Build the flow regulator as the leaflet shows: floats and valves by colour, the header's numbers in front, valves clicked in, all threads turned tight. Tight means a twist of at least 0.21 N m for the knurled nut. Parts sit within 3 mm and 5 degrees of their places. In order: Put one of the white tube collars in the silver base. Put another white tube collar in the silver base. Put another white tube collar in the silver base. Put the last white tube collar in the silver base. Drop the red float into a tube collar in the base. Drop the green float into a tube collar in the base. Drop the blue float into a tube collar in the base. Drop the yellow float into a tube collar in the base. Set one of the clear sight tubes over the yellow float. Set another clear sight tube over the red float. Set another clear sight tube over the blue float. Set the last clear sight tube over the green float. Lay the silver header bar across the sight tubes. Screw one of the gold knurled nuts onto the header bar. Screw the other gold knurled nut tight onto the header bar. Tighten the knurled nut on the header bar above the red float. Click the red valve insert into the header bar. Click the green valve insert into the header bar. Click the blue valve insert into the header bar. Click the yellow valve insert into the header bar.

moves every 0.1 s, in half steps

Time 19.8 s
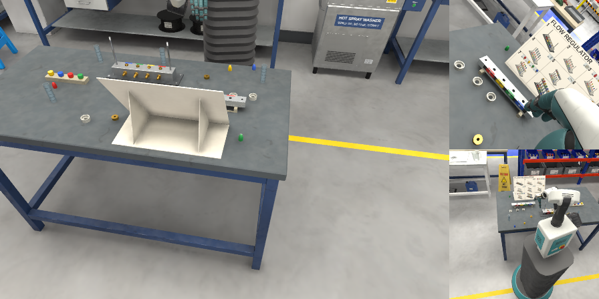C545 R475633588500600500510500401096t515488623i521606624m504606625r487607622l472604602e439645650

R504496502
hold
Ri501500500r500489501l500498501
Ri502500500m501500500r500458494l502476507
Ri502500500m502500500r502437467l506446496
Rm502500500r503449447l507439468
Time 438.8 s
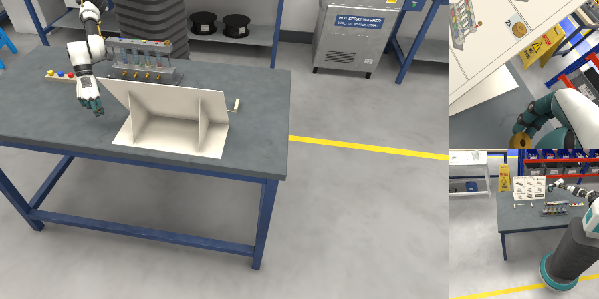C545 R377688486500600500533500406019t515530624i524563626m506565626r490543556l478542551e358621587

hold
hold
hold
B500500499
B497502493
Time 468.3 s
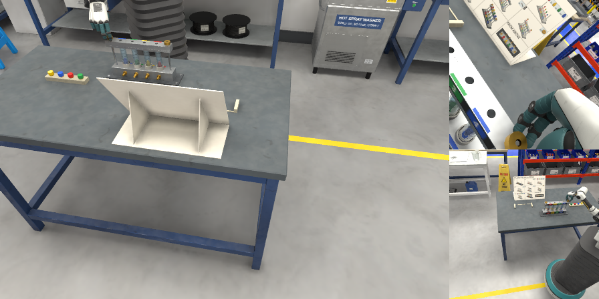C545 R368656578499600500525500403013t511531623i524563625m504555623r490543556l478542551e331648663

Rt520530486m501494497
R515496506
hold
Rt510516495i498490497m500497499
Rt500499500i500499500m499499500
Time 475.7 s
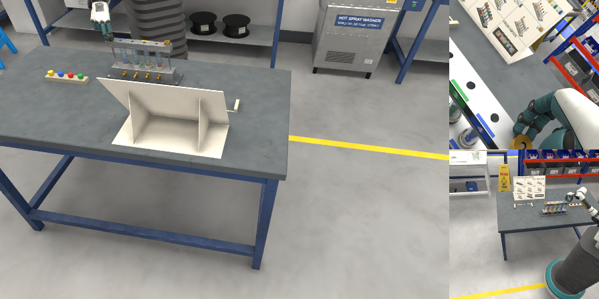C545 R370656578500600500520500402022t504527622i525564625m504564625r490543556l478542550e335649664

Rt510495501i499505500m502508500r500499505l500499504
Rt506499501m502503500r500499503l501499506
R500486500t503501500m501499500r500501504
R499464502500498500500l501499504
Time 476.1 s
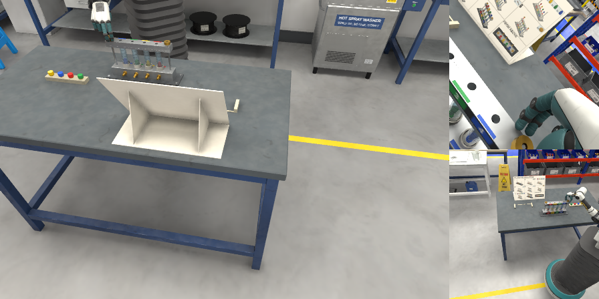C545 R371656578500600500520500402034t514522624i524570625m506571625r490541561l479540557e335649663

R506436501500492500500r500501503
R516412500500480500500r500500502
R534404496500468500500
R550410491500462500500r500499501
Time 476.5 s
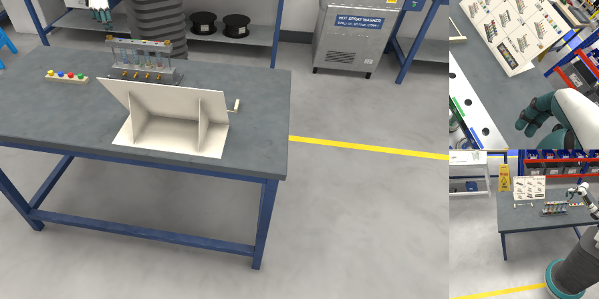C545 R372643578500600500528500404033t515523624i524571625m506570625r490541564l479539559e337643655

R567428491500460500500r500499501
R576442491500458500500
R578460490500458500500
R576472489500458500500
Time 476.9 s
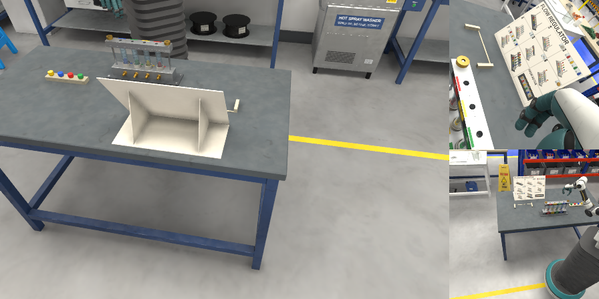C545 R387630575500600500556500417033t515523624i524571625m506570625r490540566l479539559e352637646

R577480492500458500500
R576486494500458500500
R576492494498458499500
R576498494498458499500
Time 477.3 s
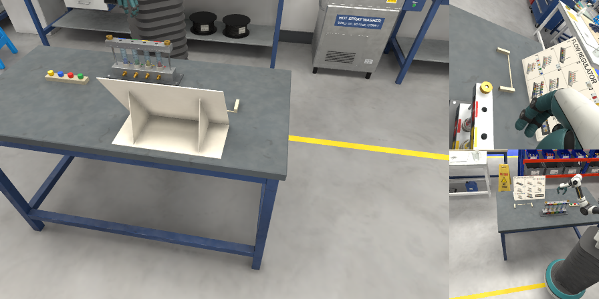C545 R402627573500600501578500437033t515523624i524571625m506570625r490540566l479539559e365631643

R575502493498458499500
R575506493500460500500
R576510491500460500500
R576514491498460499500
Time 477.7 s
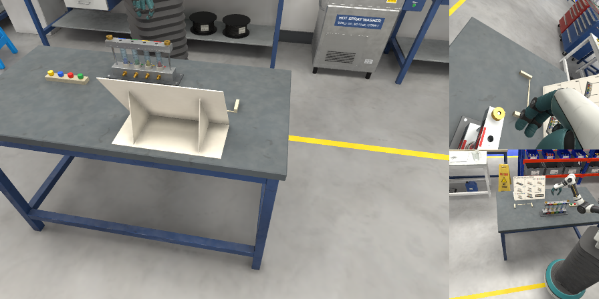C545 R415629571500600501591501458033t515523624i524571625m506570625r490540566l479539559e376624641

R574522490498458499500
R571534491498458499500
R564546492498460499500
R552560492498462499500
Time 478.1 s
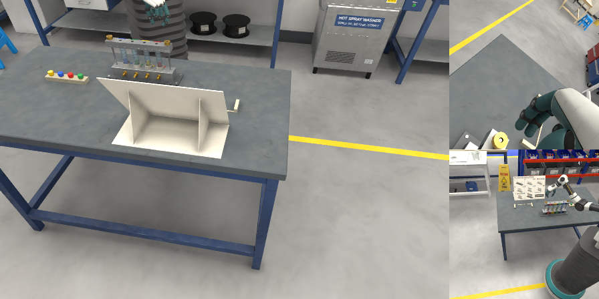C545 R429635568500600500599500486033t515523624i524571625m506570625r490540566l479539559e385615639

R538568493498466499500
R522564498500474500500
R508548502500482500500
R503524504498490499500
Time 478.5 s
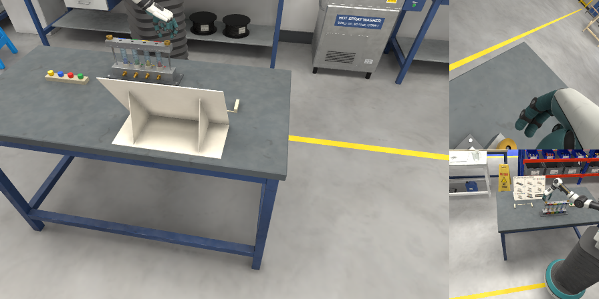C545 R436649567500600501600500508033t515523624i524571625m506570625r490540566l479539559e388606636

hold
hold
hold
hold
R500496504
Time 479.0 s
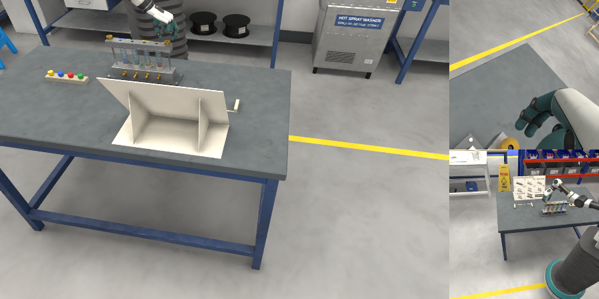C545 R436650567500600500600500510033t515523624i524571625m506570625r490540566l479539559e388606636

R499496506
hold
R499496506
hold
hold
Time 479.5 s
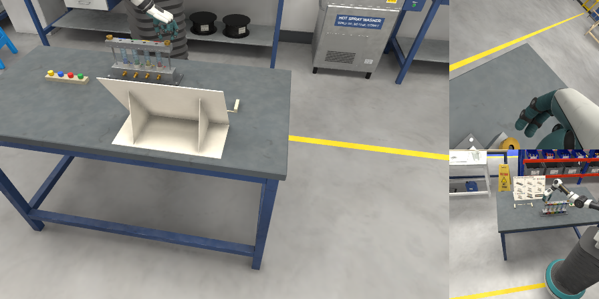C545 R436650567500600500600500510033t515523624i524571625m506570625r490540566l479539559e388607637

R500506504
R500518504
R500524504
R500522504
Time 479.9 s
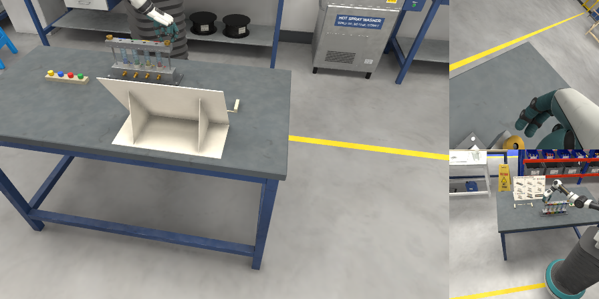C545 R436653567500600500600500510033t515523624i524571625m506570625r490540566l479539559e388607637

R500516504
R500512504
hold
hold
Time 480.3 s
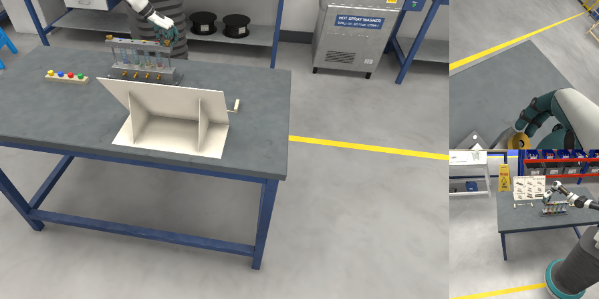C545 R436656567500600500600500510033t515523624i524571625m506570625r490540566l479539559e388608637

hold
Rt500501501
R501494503t500504501i500497501m500496501
Rt500504500
Rt500506500i500496500m500495500
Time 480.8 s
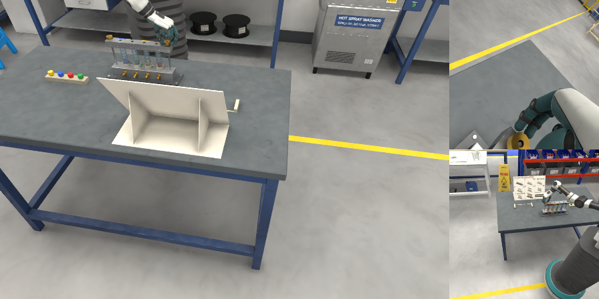C545 R436656567500600500600500510028t515525625i524569626m506567626r490540566l479539559e388607637

Rt500506500i500494500m500494500
Rt500501500i500494500m500494500
Ri500494500m500495500
Rt500509498i499497499m500497498
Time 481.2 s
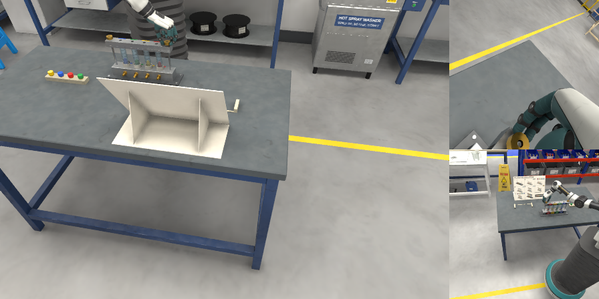C545 R436656567500600500600500510022t515526625i524563626m506562626r490540566l479539559e388607637

Rt502523493i498492497m500493496r500500498l500500498
Rt504534487i498488495m499488493r500500497
Rt504535486i498485494m499486493l501500497
R502496505500504500500i498484494m499485493r500500497
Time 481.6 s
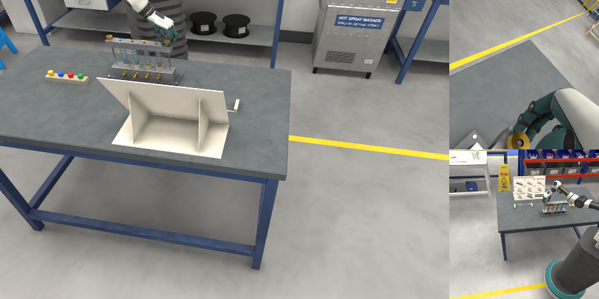C545 R436656567500600500600500510018t514530624i524563625m506562625r490540563l479539557e388607637

R502496505500516500500r500500497l501501498
R502496505500534500500l500500498
R502496505500554500500t507533486r500500497l500500498
R500496504500566500500
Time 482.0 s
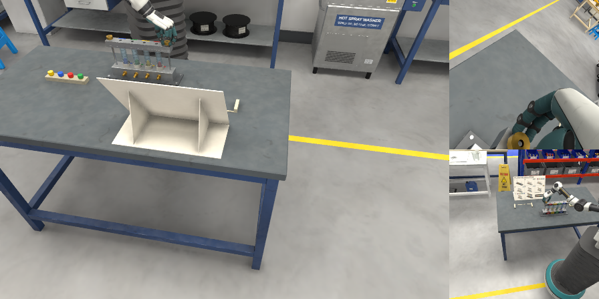C545 R436656567500600500599500489017t510530624i525562625m506562625r490540560l479540554e386618641

R502494505500548500500t511532487r500501497l500501498
hold
Rt514532487m500484493l500501498
hold
Rt514532486r499501499l500501499
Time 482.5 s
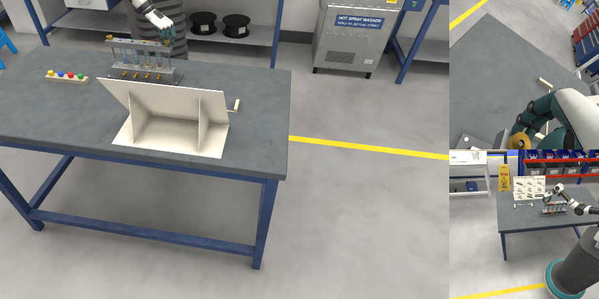C545 R436656567500600500595500469017t510530624i526562625m507562625r490541557l479541552e386625645

R503496504499510502500
R502496505499526502500t514533486i495485494l500501499
R503496506500540500500m498483492r500502499
R503496504498546499500
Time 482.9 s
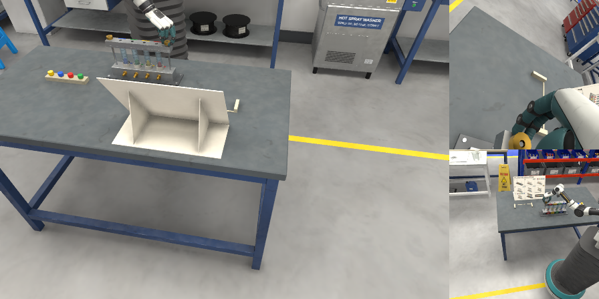C545 R436656568500600500590500456017t512530624i525561625m506563626r490542556l478542551e387628648

R502496501498540499500t514533486
R502496501500524500500
hold
hold
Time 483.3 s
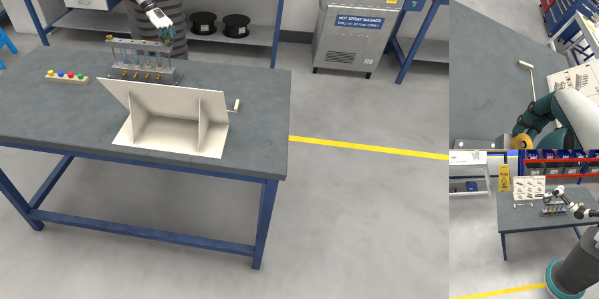C545 R436656568500600500581500442017t511530624i524561625m504563625r490543556l478542551e389631651

hold
R500496500499512502500
R499496497499520502500t515533486
R499496497498524499500
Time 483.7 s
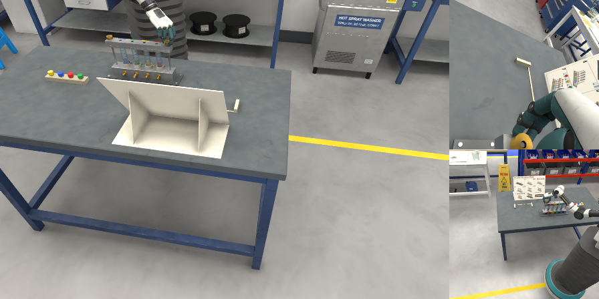C545 R436656568500600500578501437017t512530624i524561625m504563625r490543556l478542551e390631652

R498496499498524499500
R498494499498518499500
Rt516533485
hold
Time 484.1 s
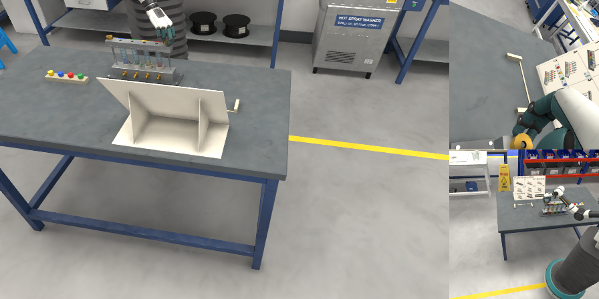C545 R436656568501600500571500430017t512530624i524561625m504563625r490543556l478542551e390632653

hold
R497496496499512502500
R496496495499520502500
R496494495499524502500
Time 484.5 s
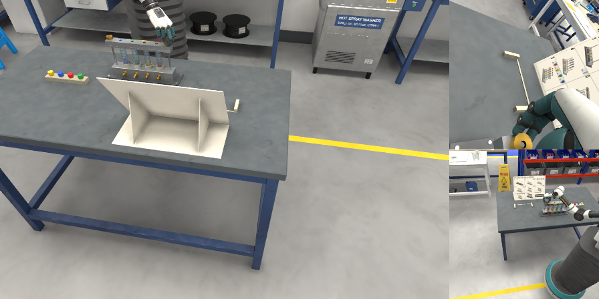C545 R436656568500600500568500426017t513530624i524561625m504563625r490543556l478542551e391632654

R496494495500522500500
R496494498498516499500
hold
R496494498
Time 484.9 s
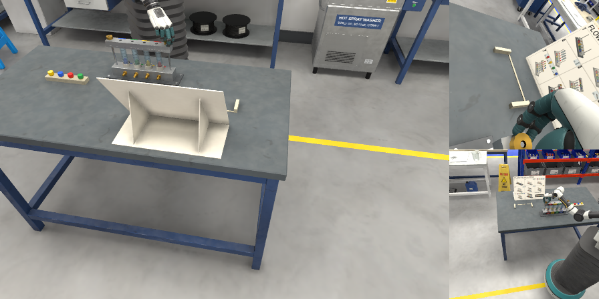C545 R436656568501600500561500421017t515530624i524561625m504563625r490543556l478542551e392633655

hold
hold
R495494497499510502500
R495494497499518502500
R495494497499524502500
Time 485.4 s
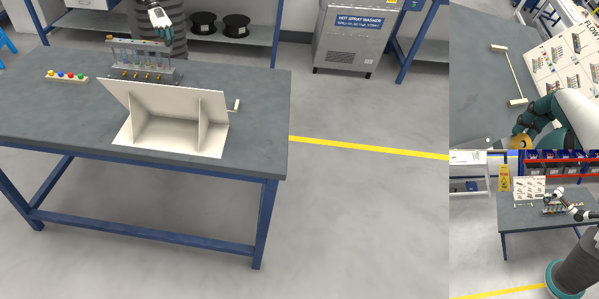C545 R436656568500600500556500417017t514530624i525561625m504563625r490543556l478542551e393633656

R495494497499524502500t514533485i496484494m501482491
hold
R490494497499510502500t500526489i497485494m501479489
Rt490509497i498489496m500485494
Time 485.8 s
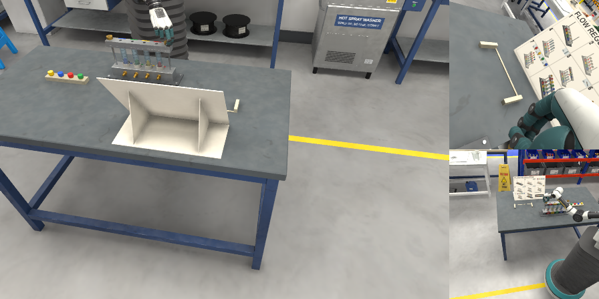C545 R437656566501600500548500412000t530553615i522557624m508557624r490543556l478542551e394633657

Rt489508497
Rt489508497i498488496m497487494
R489496508t489503500i499490497m499489495
Rt488497503i500492498m500491497
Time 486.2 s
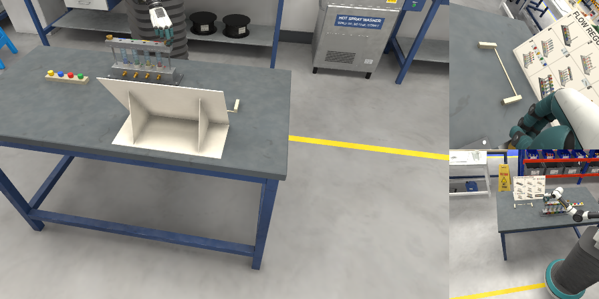C545 R437656566501600500548499412000t529554617i522558625m506558625r490543556l478542551e394633657

R487492507t488494503i500494498m500493497
R487486507t487491504i500495498m500494497
R487478507t487489505i500496499m500495498
R487470507t487488505i500497499m500495498
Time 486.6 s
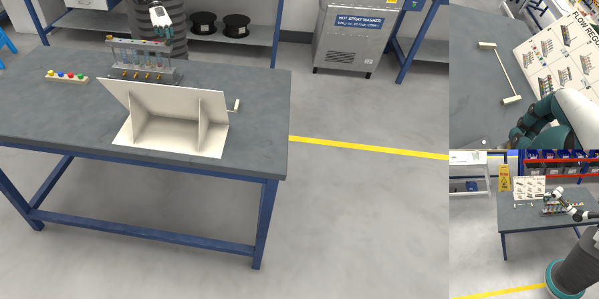C545 R436654567500600500548500412000t527551619i523558625m506559626r490543556l478542551e395633657

R487470507t489488505i500498499m500496498r500499501l500500501
Rt493487503i500504500m500503499r500498503l501499504
Rt497483502i501512501m500512501r500499505l501498506
Rt498483502i501513501m500514501r500498506l501498507
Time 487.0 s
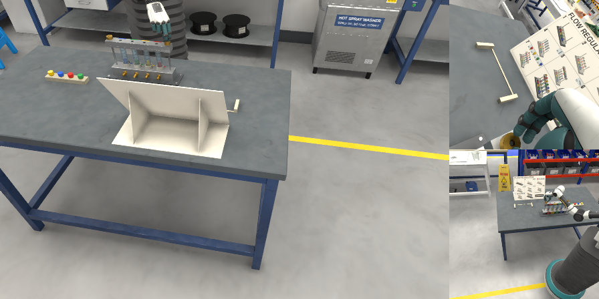C545 R435651567500600500547500412018t516531624i523564625m506564625r490542560l479540555e394632656

R504498500
Rr500500502l500499503
Rr500500502
Rr500500502
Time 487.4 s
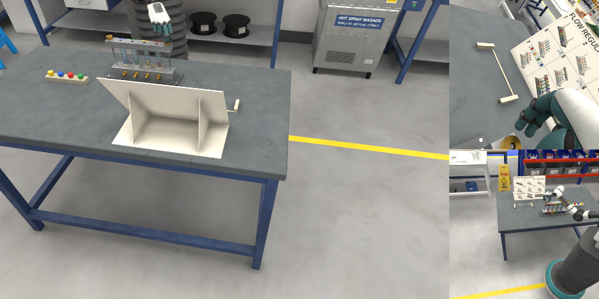C545 R435651567500600500548500412032t515523625i524570625m506570625r490541564l478539559e395632656

R501496503500486500500r500500502
R502496501500460500500r500500502
R502496501500430500500
R502496501500406500500
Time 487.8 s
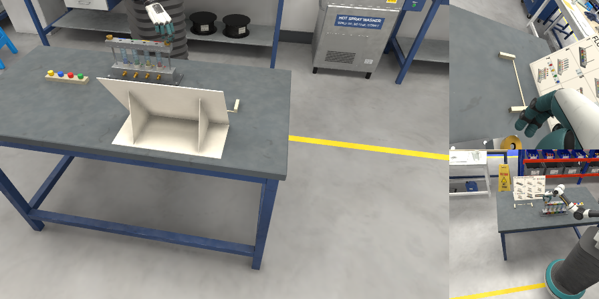C545 R435651567499600500573501432032t515523625i524570625m506570625r490541566l478539559e392630652

R502496501500396500500
R502496501499400497500
R503494504501410498500
R502494508501426498500
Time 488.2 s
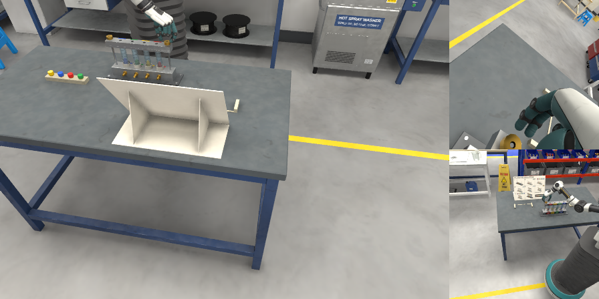C545 R436652566499600500599501484032t515523625i524570625m506570625r490541566l478539559e387618641

R503492511501444498500
R501496510501468498500
hold
hold
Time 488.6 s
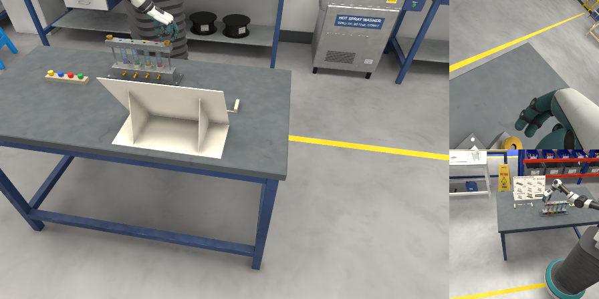C545 R436651567500600501599500510032t515523625i524570625m506570625r490541566l478539559e388607637

hold
hold
R500504504
R500510504
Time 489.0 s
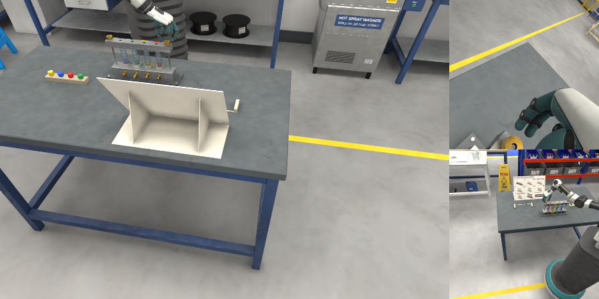C545 R436652567500600501600500510032t515523625i524570625m506570625r490541566l478539559e388607637

R500516504
R500516504
R500514504
R500510504
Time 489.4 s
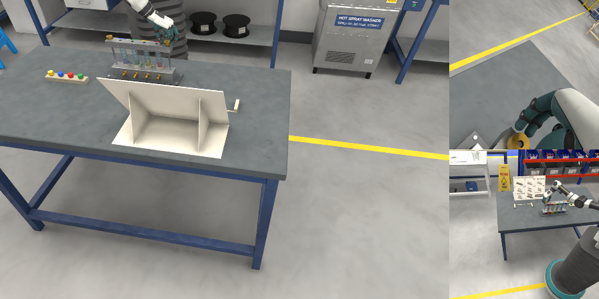C545 R436656567500600501600500510032t515523625i524570625m506570625r490541566l478539559e388607637

hold
R500500504
hold
hold
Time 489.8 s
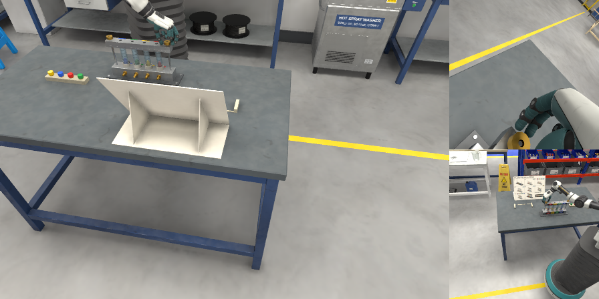C545 R436656567500600500600500510032t515523625i524570625m506570625r490541566l478539559e388607637

R502498505
R503496504t500506500i500495500m500495500
R503494504
Ri500495500m500495500
Rt500501500i500495500m500495500
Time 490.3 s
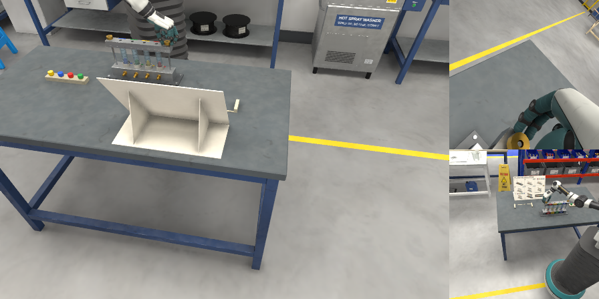C545 R436656567500600501600500510024t515527625i524566625m506566625r490541566l478539559e388606636

Ri500495500m500495500
R500496504i499500500m500495500
Rt500503499i499498499m500500499
Rt501516496i499493498m500496498r500500499l500500499
Rt502526491i498487496m500490495r500500497l501500497
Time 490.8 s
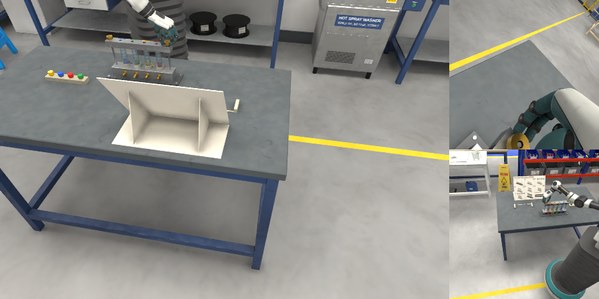C545 R436656567500600501600500510022t515526625i524564625m506562625r490541566l478539559e388606636

Rt502525492
R500496504497502501500i498487496r500500497l501501497
R502494505497516501500t502524492i498486496m499490496r500500497l501501497
R502494505500534500500m499489495
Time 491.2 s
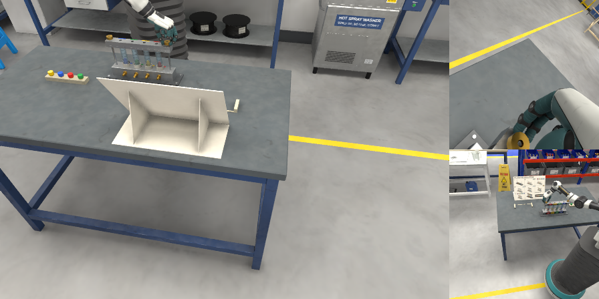C545 R436656567500600500600500506019t515529624i524564626m506561625r490541562l479540555e388610638

R500496504500556500500t503525491i498486495r500500497l500500498
R500496504500566500500t504526490l500500498
R500494504500548500500t506523493i498488496m500491497r500501497l500500498
R501494503t509524492i497488496m500489496l500501498
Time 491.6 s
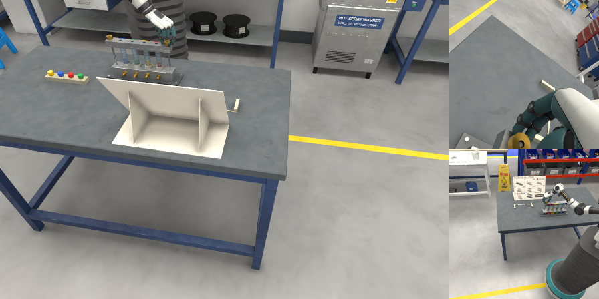C545 R436656567500600500596500473017t509530624i525562625m506562625r490540559l479540553e386624645

Rt511527490i497487495m500487494r500501498
Rt512530488i497485495m499485493
Rt513531487i497485494r499501499l500501499
Rm499485493r499501499
Rt513531487i496484494
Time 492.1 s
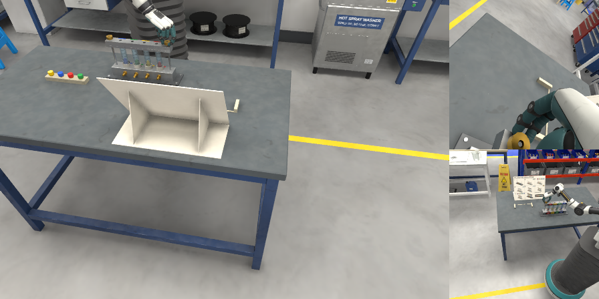C545 R436656567500600500595500469016t510530624i525562625m506561625r490542556l478542551e387624645

hold
hold
R503494506500518500500t514531487r500501499
R503494506500534500500
R505494507499546502500
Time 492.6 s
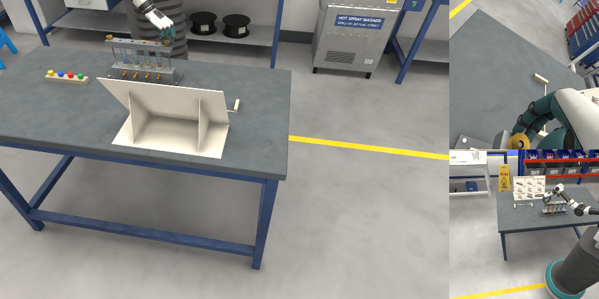C545 R436656567500600501593500463016t510530624i524562625m506562625r490543556l478542551e387627647

R503494506499546502500t517532487
R503494506498532499500
Rt521532486m499483492
hold
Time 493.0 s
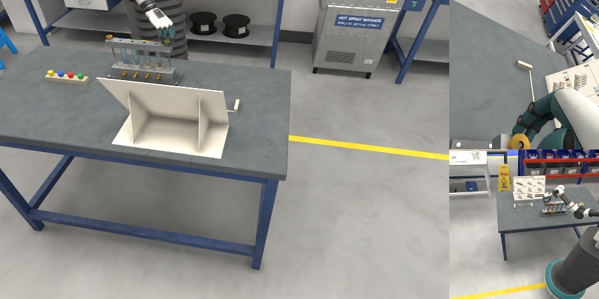C545 R436656567500600500581499442015t507531623i524561625m506562625r490543556l478542551e389631651

Rt522532486
hold
Rt512517495i498492497m499492496
Rt499500500i500499500m500501500
R504494509502502501500t500498500i500502500m500502500
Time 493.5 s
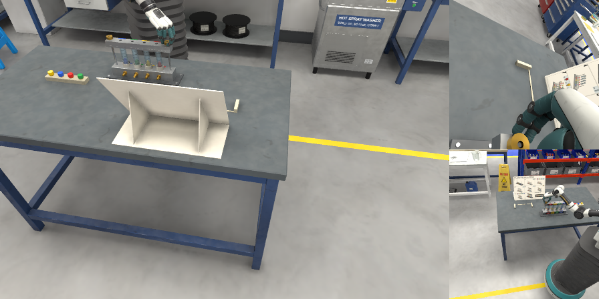C545 R436656567501600500581499441017t506530623i525562625m506562625r490543556l478542551e389631651

Rt501496500i500504500m501504500
Rt504493500i500508500m500507500r500499502l500499501
Rt508494501i499506500m500507500r500497503l500498505
Rt509497501m500504500r500498506l500499504
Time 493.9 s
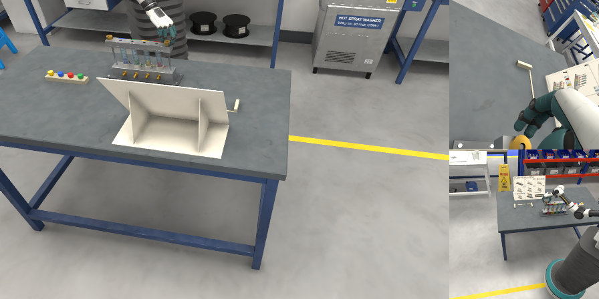C545 R436655568500600500581500441032t511523624i524569625m506570625r490541558l478540553e389630651

Rt505500501r500499504l501498504
R499498502500486500500t502502500m500499500l501499504
R500498504499460502500r500500502l501499504
R498496504499434502500r500500502
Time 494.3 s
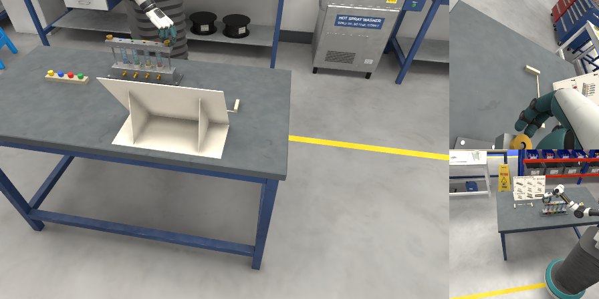C545 R436656568499600500589501455031t515524624i524569625m506569625r490540562l479539558e388629649

R499494502500418500500r500500502
R499494502501418498500r500500502
R500496500501434498500r500500502l500500501
R500496500499454497500r500500502
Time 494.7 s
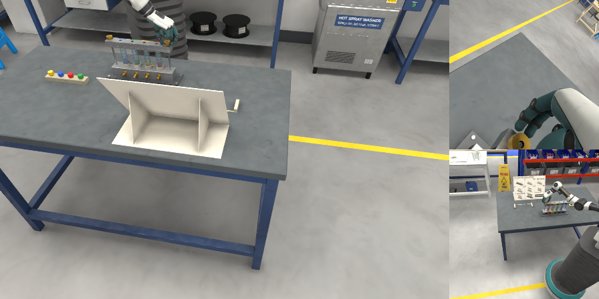C545 R436656567500600501600500503030t515524624i524569625m506569625r490540565l479539559e387613639

R501494503498478499500
hold
hold
R500496504500500500500
